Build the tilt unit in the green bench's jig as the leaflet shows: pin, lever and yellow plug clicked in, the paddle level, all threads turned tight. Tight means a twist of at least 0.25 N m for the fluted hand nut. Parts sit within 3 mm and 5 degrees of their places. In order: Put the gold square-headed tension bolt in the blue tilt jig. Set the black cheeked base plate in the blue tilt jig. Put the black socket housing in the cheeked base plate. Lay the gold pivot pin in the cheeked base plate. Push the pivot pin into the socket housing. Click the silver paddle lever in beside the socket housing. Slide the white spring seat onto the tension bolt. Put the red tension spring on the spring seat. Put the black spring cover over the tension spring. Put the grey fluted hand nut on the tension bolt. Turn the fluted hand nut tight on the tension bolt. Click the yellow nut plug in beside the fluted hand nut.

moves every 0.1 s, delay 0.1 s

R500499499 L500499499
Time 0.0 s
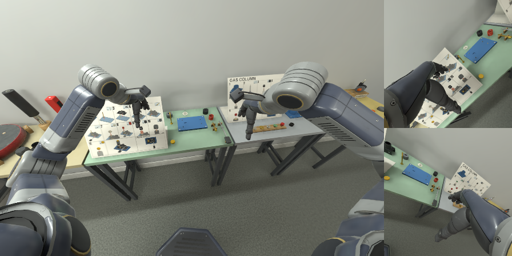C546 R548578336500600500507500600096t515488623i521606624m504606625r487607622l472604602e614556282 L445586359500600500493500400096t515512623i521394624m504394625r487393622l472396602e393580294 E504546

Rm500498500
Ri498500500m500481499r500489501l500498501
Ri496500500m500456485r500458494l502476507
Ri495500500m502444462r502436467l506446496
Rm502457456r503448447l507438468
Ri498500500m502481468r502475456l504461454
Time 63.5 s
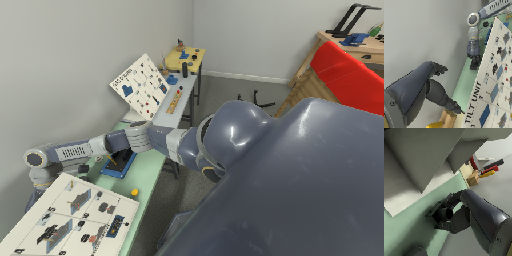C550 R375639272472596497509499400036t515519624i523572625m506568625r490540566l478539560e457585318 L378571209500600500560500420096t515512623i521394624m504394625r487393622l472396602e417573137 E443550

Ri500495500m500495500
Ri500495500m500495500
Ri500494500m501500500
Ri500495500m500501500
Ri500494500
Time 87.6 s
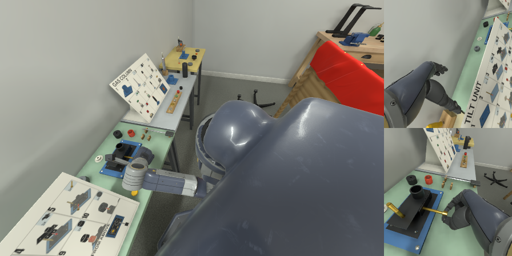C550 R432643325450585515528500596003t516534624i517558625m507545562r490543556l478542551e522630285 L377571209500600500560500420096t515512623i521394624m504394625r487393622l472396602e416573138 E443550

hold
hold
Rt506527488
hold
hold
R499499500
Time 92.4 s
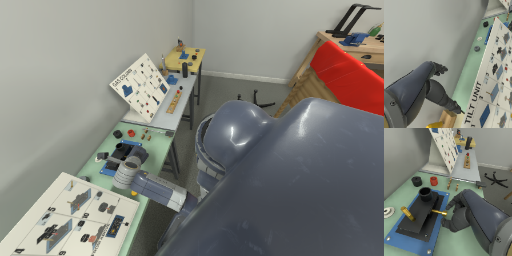C550 R426643326450585516529500596015t515526624i515567626m507544572r490540565l478539559e513629267 L377571209500600500560500420096t515512623i521394624m504394625r487393622l472396602e416573138 E443550

R509499496
R506499493m500500502
R501499489
R497499489
R496499491
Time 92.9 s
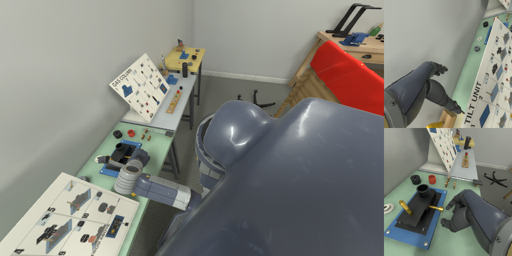C550 R427642321450585516529500596015t515526624i515567626m507544574r490540566l479539560e516629269 L377571209500600500560500420096t515512623i521394624m504394625r487393622l472396602e416573137 E443550

R495499496
R494500501
R493500502
R490499502
R487499503
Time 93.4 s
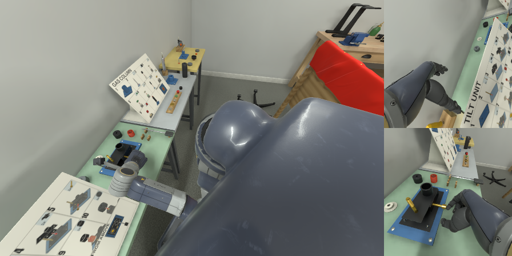C550 R424642321451586516530500595015t515526624i514568626m507544575r490540566l479539560e510627263 L377571209500600500560500420096t515512623i521394624m504394625r487393622l472396602e415573138 E443550

R485500503
R487500503
R489499502
R490499502i501498499
R491499502
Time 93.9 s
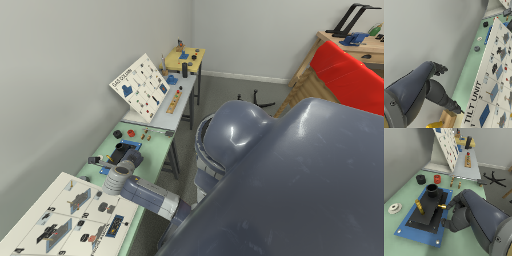C550 R420642322451586516531500595015t515526624i514568626m507544575r490540566l479539560e505625259 L377571209500600500560500420096t515512623i521394624m504394625r487393622l472396602e416573138 E443550

R492499502
R492500501
R493500501
hold
hold
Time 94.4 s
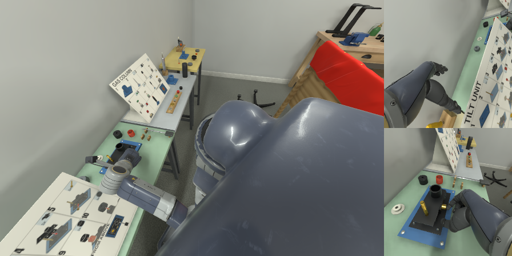C550 R418642323451586516531500595015t515526624i515568625m507544575r490540566l479539560e503624258 L377571209500600500560500420096t515512623i521394624m504394625r487393622l472396602e416573138 E443550

R503500499i502498501e509505509
R508498498501497502500e516507513
R512491498i501499500e514505509
R513482498i499501500e507502504
R511475498500499500500
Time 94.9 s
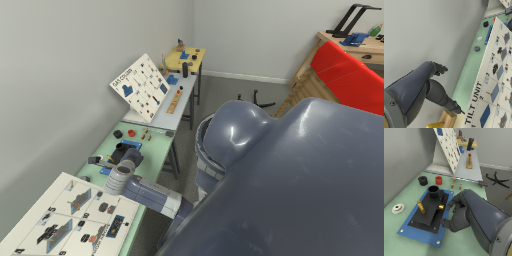C550 R422640322449585516528499596014t515526624i516566625m507544575r490540566l479539560e508626261 L377571209500600500560500420096t515512623i521394624m504394625r487393622l472396602e417573137 E443550

R507474499
R504483500
hold
hold
hold
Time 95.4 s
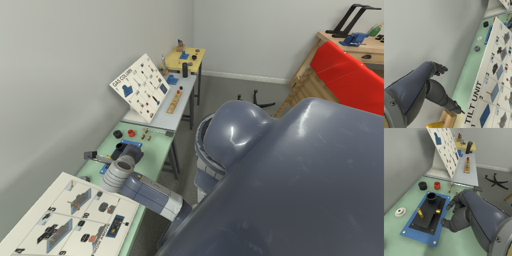C550 R424631321449585515527499596015t515526624i515567626m507544575r490540566l479539560e506625259 L377571209500600500560500420096t515512623i521394624m504394625r487393622l472396602e417573138 E443550

hold
Rt500497501i500506501m499499504
Rt499485502i500516502m499504521
Rt500472501i503529501m497524542
Rt500467498i506531498m497552545
Rt501475497i507522497m498554529
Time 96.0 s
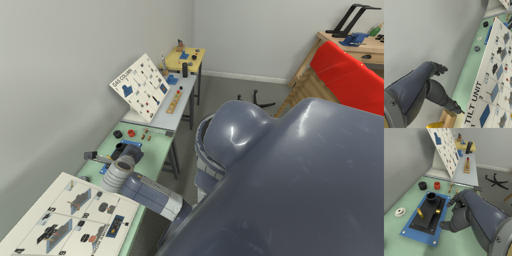C550 R424631321449585515527499596038t515512627i516583628m505547597r490540566l479539560e506625259 L377571209500600500560500420096t515512623i521394624m504394625r487393622l472396602e416573138 E443550

Rt500487497i506511497m502537509
Rm503519500
hold
hold
R502500501
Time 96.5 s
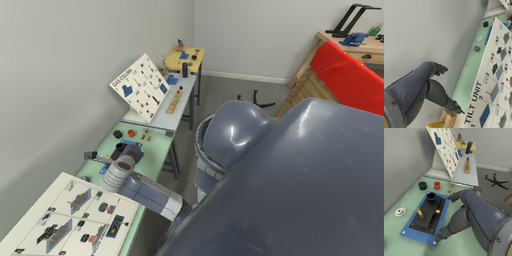C550 R424631321449585515527499596096t515488623i524603625m506606626r490540566l479539560e506625259 L377571209500600500560500420096t515512623i521394624m504394625r487393622l472396602e416573138 E443550

R504503502499500500500
R506506503498500500500
R509509505497500499500e506504509
R512511507496500498500e508505513
R515513510496501498500e510506515
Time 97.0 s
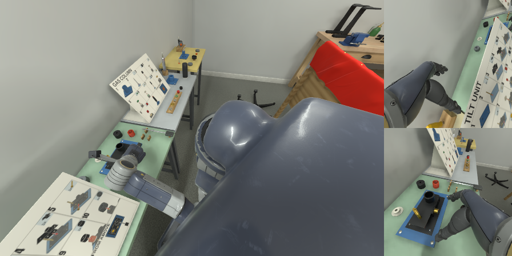C550 R426635323450586512527502596096t515488623i524603625m506606626r490540566l479539560e510627263 L377571209500600500560500420096t515512623i521394624m504394625r487393622l472396602e416573138 E443550

R517514511495501499500e513506517
R518514513494500499500e514506520
R519512515494500498500e515505524
R520510517494500498500
R521507519494500499500
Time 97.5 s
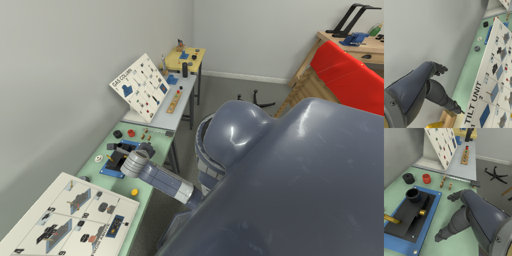C550 R434641328452588505528510595096t515488623i524603625m506606626r490540566l479539560e516630272 L377571209500600500560500420096t515512623i521394624m504394625r487393622l472396602e416573138 E443550

R521503520494498499500
R520500522495496498500e518499537
R520499524496493497500e519496541
R520497526497488495500e519493541
R520494528498484493500e519490541
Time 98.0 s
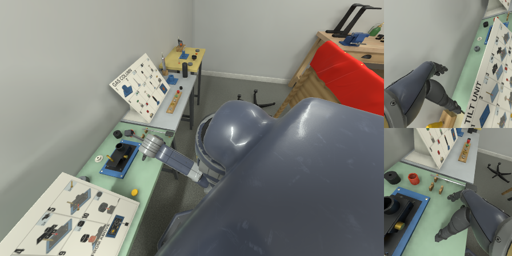C550 R445643340456589493523519596096t515488623i524603625m506606626r490540566l479539560e526630291 L377571209500600500560500420096t515512623i521394624m504394625r487393622l472396602e416573137 E443550

R520490528499482493500e519486542
R520486527499480493500e520483541
R520480526500479494500e520479540
R518474524501479496500e521476539
R517469521502479497500e520473536
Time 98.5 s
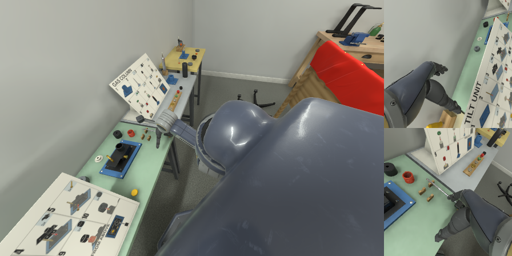C550 R457635356475594478487519597096t515488623i524603625m506606626r490540566l479539560e540619318 L377571209500600500560500420096t515512623i521394624m504394625r487393622l472396602e416574137 E443550

R516464518503478497500e519470533
R514460514504477498500e518468531
R512457510504477499500e517467528
R511455506505477500500e516466525
R509455501506477500500e515465522
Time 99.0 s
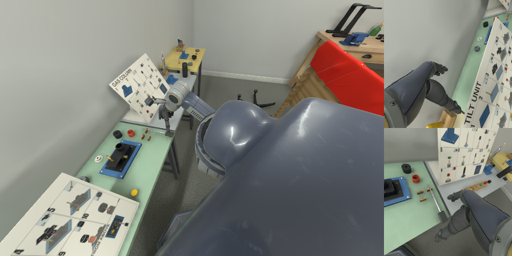C550 R465614364489597477448514584096t515488623i524603625m506606626r490540566l479539560e549600334 L377571209500600500560500420096t515512623i521394624m504394625r487393622l472396602e416574137 E443550

R508456497506477500500e513465519
R507457495506478500500e511466516
R505459492506479501500e509467513
R504461489506480501500e507469510
R504465488506482500500e507472508
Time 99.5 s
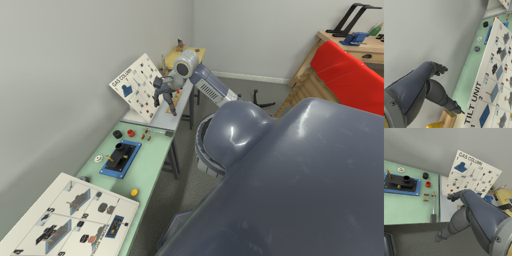C550 R469592362497599486419506559096t515488623i524603625m506606626r490540566l479539560e555585342 L377571209500600500560500420096t515512623i521394624m504394625r487393622l472396602e416573137 E443550

R504469487506483500500e504474507
R503473487505485500500e505477505
R502477489504487500500e503479504
R502481490503489500500e502484503
R502486491503492500500e501488502
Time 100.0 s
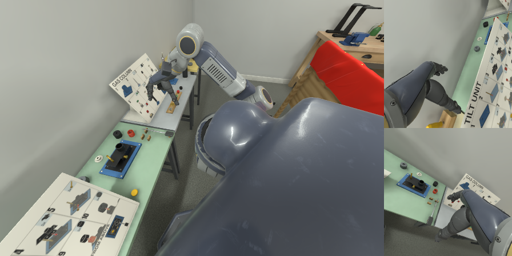C550 R470575356500600497404501530096t515488623i524603625m506606626r490540566l479539560e557569346 L377571209500600500560500420096t515512623i521394624m504394625r487393622l472396602e416574137 E443550

R501490493502494500500e500492502
R501494496e501495501
R501498499500499500500
hold
R501500499
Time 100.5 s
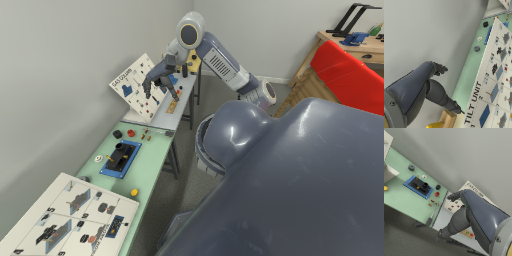C550 R470571353500600500402500522096t515488623i524603625m506606626r490540566l479539560e558566346 L377571209500600500560500420096t515512623i521394624m504394625r487393622l472396602e416573137 E443550

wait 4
R501500498
hold
R501499499
hold
hold
R499511503t500507501i500493500m500493499
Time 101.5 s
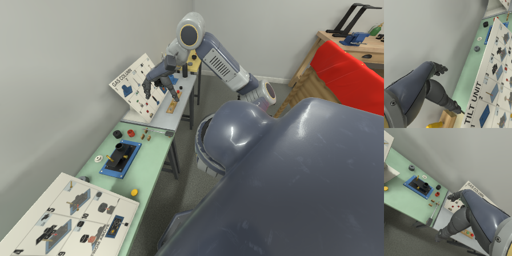C550 R470571353500600500402500522096t515488623i524603625m506606626r490540566l479539560e558566346 L377571209500600500560500420096t515512623i521394624m504394625r487393622l472396602e416573137 E443550

R498525507t500512501i500489500m500488499
R498536510t500514501i500489500m500488500
R497542511t500513500i500490499m500487500e504529489
R497545510501500501500t500504500i500498500m500497500e504529486
R497546510t500513500i500492500m500492499r500500498l500500498e503529485
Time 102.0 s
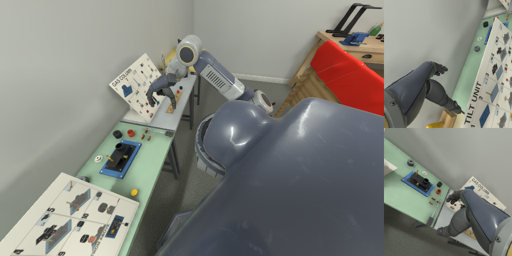C550 R469589358500600499402500522071t515504624i524589625m506591625r490540566l479539560e559580341 L377571209500600500560500420096t515512623i521394624m504394625r487393622l472396602e416573137 E443550

R497546509t500504500i500497500m500496500r500499500l500499500e501529485
R497546509t500511500i500494500m500495500r500500499l500500499e499527485
R498546509t500498500i501500500r500500501l500500501e499525484
R498546509i500501500
R498546508i500501500
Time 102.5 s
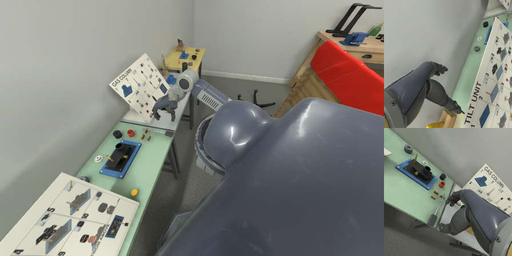C550 R467615363500600500402500522058t515512624i524584625m506585625r490540565l479539559e558595332 L377571209500600500560500420096t515512623i521394624m504394625r487393622l472396602e416573137 E443550

R498544507
R498535506
R499525504e498508493
R500513502
hold
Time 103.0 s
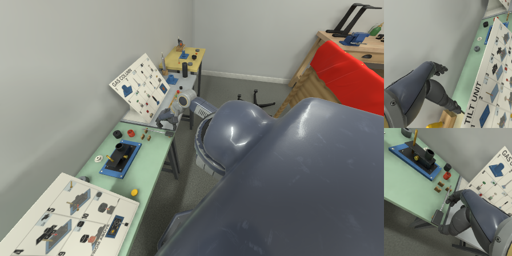C550 R465634367500600500402500522061t515509624i524585625m506585625r490540566l478539559e557602327 L377571209500600500560500420096t515512623i521394624m504394625r487393622l472396602e416573137 E443550

hold
hold
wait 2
R501504499
R501510499
R501514499
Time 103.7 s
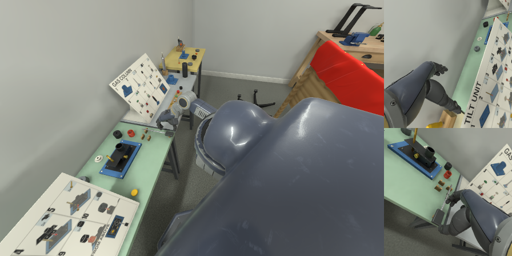C550 R465636367500600500402500522061t515509624i524585625m506585625r490540566l478539559e557604326 L377571209500600500560500420096t515512623i521394624m504394625r487393622l472396602e416573137 E443550

R501515499500499500500
R500514500
R500512500
R501510499
R501506499
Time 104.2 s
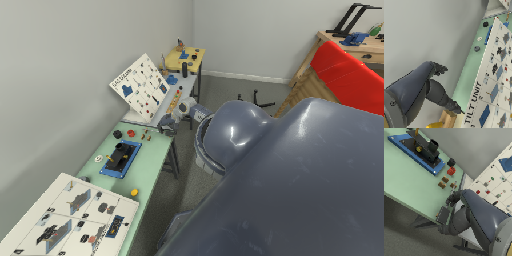C550 R465644367500600500402500521061t515509624i524585625m506585625r490540566l478539559e556606323 L377571209500600500560500420096t515512623i521394624m504394625r487393622l472396602e416573137 E443550

R501503500m501500501
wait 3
Rm501501500
hold
Ri499500500
hold
Rt500504500i499495500m500496500
Rt500512500i499487500m500488500
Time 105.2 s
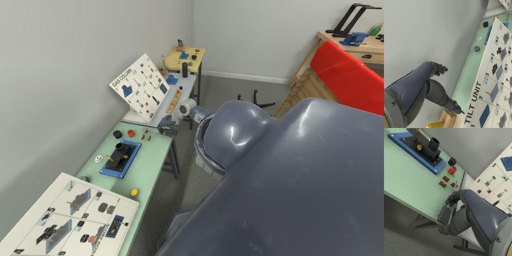C550 R465645367499600500402499521062t515509624i524585625m506585625r490540566l478539559e556607323 L377571209500600500560500420096t515512623i521394624m504394625r487393622l472396602e416573137 E443550

Rm500488500
Rt500505500i499498500m500498500
Rt501519497i499495499m500496498r500500498l500500498
Rt503533492i498488498m500490496r500500497l501500497
Rt503536490i498484497m500486496
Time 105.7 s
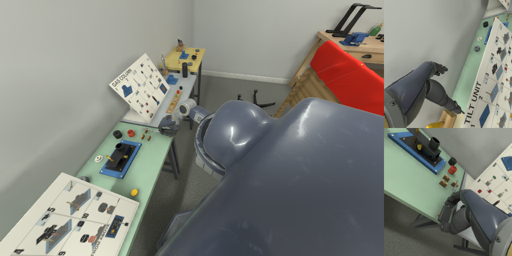C550 R465645367500600500402500521045t515518624i524578625m506578625r490540565l478539559e555607323 L377571209500600500560500420096t515512623i521394624m504394625r487393622l472396602e416573137 E443550

Rt504536488i498479495m500480494r500500497l501501497
Ri498478495r500500497
Rt503534489i497479496m500481495l500500498
Rt503532490i497482496m500483495r500500497l500500498
Rt503527492i498485497m500485496l500500498
R501497500t502524494i498487498m500488497r500501497l500501498
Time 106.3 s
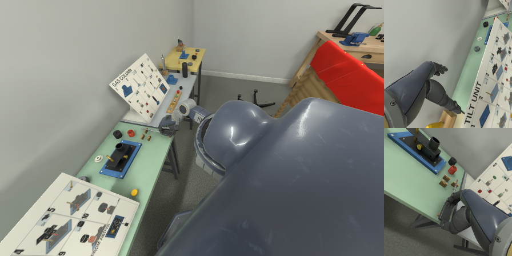C550 R465645367500600500402500521042t515519624i524576625m506576625r490540560l479540554e556607323 L377571209500600500560500420096t515512623i521394624m504394625r487393622l472396602e416573137 E443550

R501493499t502522495i498488498m500489498l500501498
R501486497t502521495i498489498r500501498
R502480492t502519496m501490498r500501499l500501499e506493503
R505482476l500501499e510498492
R508488460r499501499e512506479
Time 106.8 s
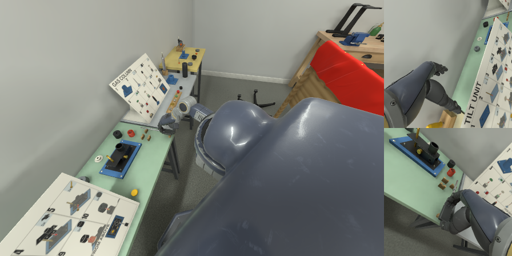C550 R466639364500600501402500521043t515519624i524577625m506577625r490541557l478541552e558605322 L377571209500600500560500420096t515512623i521394624m504394625r487393622l472396602e416573137 E443550

R506494462500500501500t501522495m500489497r499501499e511507479
R502498471e514493493
R500500476500500500500t501523495i498487498m500488497r500501499e524464516
R500502476t502524494e525456521
R498507468e514471513
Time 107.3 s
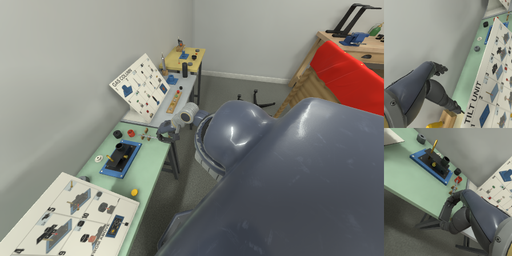C550 R467637347500600501402499522043t515519624i524576625m506576625r490542556l478542551e568595322 L377571209500600500560500420096t515512623i521394624m504394625r487393622l472396602e416573137 E443550

R493512459e504485509
R491513462e499492510
R493511472e495498508
R496506485t502523495i498488498e497500505
R499501494
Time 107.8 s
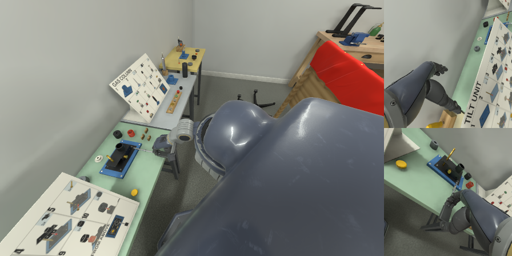C550 R464643329500600501402499521042t515519624i524576625m506576625r490543556l478542551e568591326 L377571209500600500560500420096t515512623i521394624m504394625r487393622l472396602e416573137 E443550

R501500499
hold
hold
hold
R499499501
R497500501500499501500t501522495m500489497e497496507
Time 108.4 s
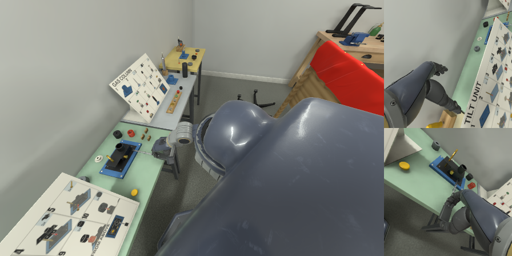C550 R463643329499600501402499522043t515519624i524576625m506576625r490543556l478542551e567591326 L377571209500600500560500420096t515512623i521394624m504394625r487393622l472396602e416573137 E443550

R495500501e496494510
R495500501e495494511
R496499501e495494510
R497499501500500501500e496494508
R497500501e496494508
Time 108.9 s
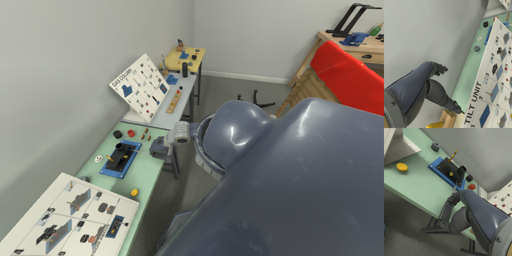C550 R461643329498600501402498521043t515519624i524576625m505576625r490543556l478542551e565589331 L377571209500600500560500420096t515512623i521394624m504394625r487393622l472396602e416573137 E443550

R497500500e495494509
R497499500e495495508
R497499501
R498499501
R498499500
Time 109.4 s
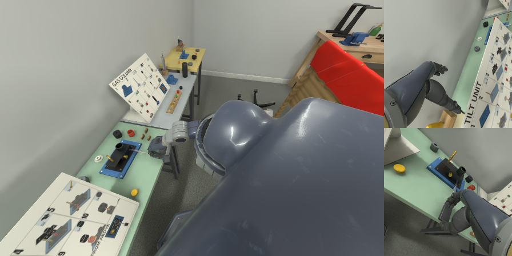C550 R458643330498600501402498521043t515519624i524576625m505576625r490543556l478542551e563586335 L377571209500600500560500420096t515512623i521394624m504394625r487393622l472396602e416573137 E443550

R498499500
hold
hold
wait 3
R497500500
R493500501
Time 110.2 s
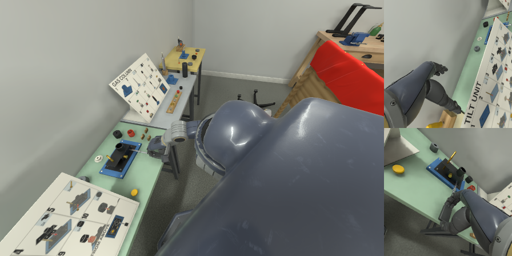C550 R458643330498600501402498521043t515519624i524576625m505576625r490543556l478542551e562586335 L377571209500600500560500420096t515512623i521394624m504394625r487393622l472396602e416573137 E443550

R490499502
R488499502
R487499502
R486499503
R487499503
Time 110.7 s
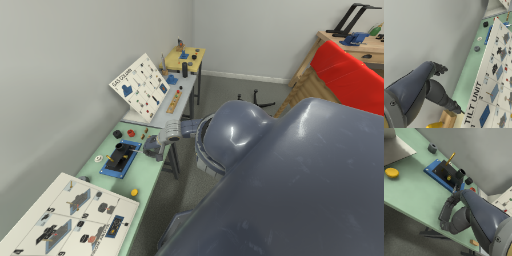C550 R452643331498600500402498521043t515519624i524576625m505576625r490543556l478542551e556589339 L377571209500600500560500420096t515512623i521394624m504394625r487393622l472396602e416573137 E443550

R489499502
R491499501
R493500501
R494500501
R495499501
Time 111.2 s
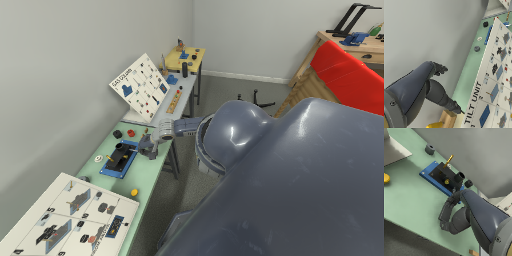C550 R445643332498600500402498521043t515519624i524576625m505576625r490543556l478542551e549591342 L377571209500600500560500420096t515512623i521394624m504394625r487393622l472396602e416573137 E443550

R496499501
R496499501
R496499501
R495499501
R494499501i499491498
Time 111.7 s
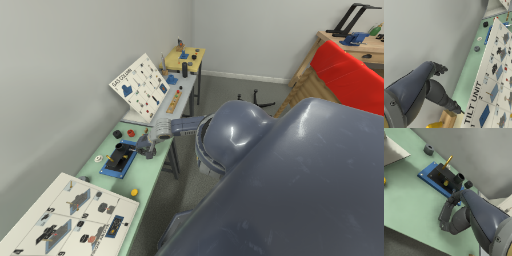C550 R443643333498600500402498521043t514517624i524575625m505574625r490543556l478542551e546591343 L377571209500600500560500420096t515512623i521394624m504394625r487393622l472396602e416573137 E443550

R493499501
Ri500494499m501494498
Rt502529494
R496498501
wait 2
R494498501
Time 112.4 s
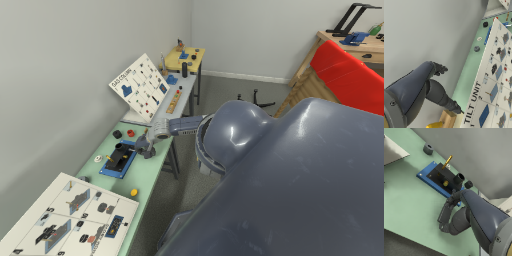C550 R441644334499600500402499521043t515513625i525571625m506571624r490543556l478542551e544592344 L377571209500600500560500420096t515512623i521394624m504394625r487393622l472396602e415573137 E443550

R493497501t501528494i499496499m500496498
R493497501
R492498501
R492498501
R491497501t503531494i498494499m500495499
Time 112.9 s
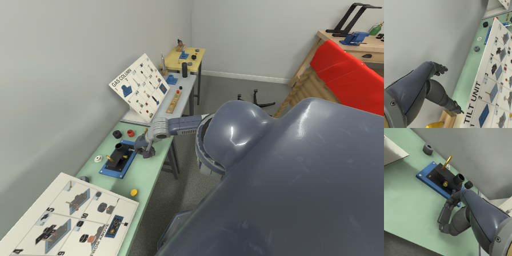C550 R440643334500600500402500521043t514511624i524570624m506570623r490543556l478542551e543592344 L377571209500600500560500420096t515512623i521394624m504394625r487393622l472396602e415573137 E443550

Rt503533494i498493499m500495499
Rt503535493m500495499
Rt503535493
Rt503533494i499496499m501497499
R499500500500500500500t503532494i499497499m501498499
hold
Rt502530495
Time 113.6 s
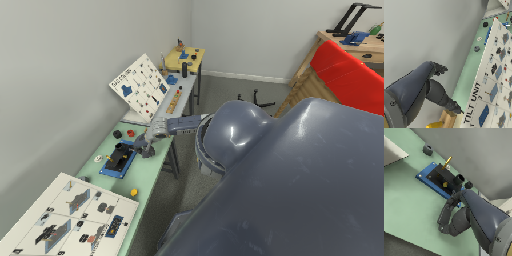C550 R440643334500600500402500521043t514511624i523569625m506569624r490543556l478542551e543591344 L377571209500600500560500420096t515512623i521394624m504394625r487393622l472396602e415573137 E443550

Ri499495499m500496499
R500500500500500500500
hold
R499500500
hold
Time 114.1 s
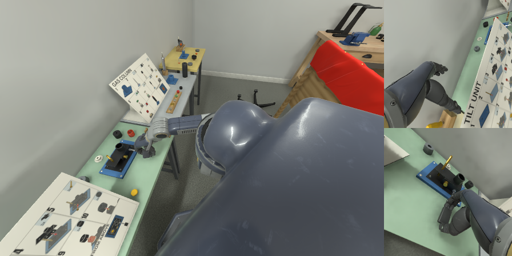C550 R441643334501600500402501521043t514512625i523570625m505570624r490543556l478542551e543591344 L377571209500600500560500420096t515512623i521394624m504394625r487393622l472396602e416573137 E443550

R500500500i499493498m501494498
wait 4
Rt501515498i499495499m500496499
Rt500501500i500499500m500499500
Rt500499500i500501500m500501500
Rt500498500i500503500m500503500
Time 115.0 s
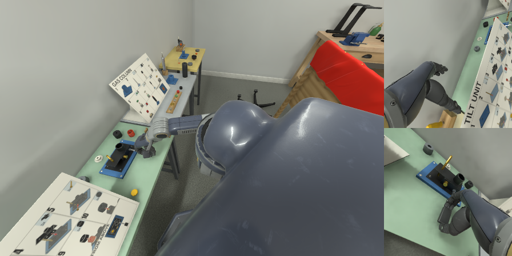C550 R441643334500600500402500521045t514510625i524571625m505570624r490543556l478542551e544591344 L377571209500600500560500420096t515512623i521394624m504394625r487393622l472396602e416573137 E443550

Rt500498500i500505500m500505500
Rt500495500i500511501m500511501r500499502l500499501
Rt501494500i500516501m501516502r500499504l500498504
Rt501498500i499516500m501517502r500498507l501497504
Rt500502500i499512499m502514501l501499505
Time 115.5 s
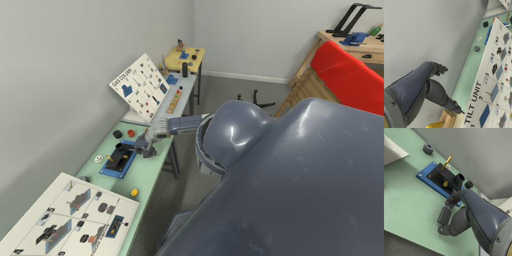C550 R441643334500600500402501521062t515505625i524583626m505581625r490542558l478540553e544591344 L377571209500600500560500420096t515512623i521394624m504394625r487393622l472396602e416573137 E443550

Rt500503500m502510500
R499499500r500500502l500500503
R495498500501500502500t500501500i498502500m502505500r500500502
R495497500501499503500t500501500i498501500m502503501r500500502l500500502
R499497499m502504500r500500502
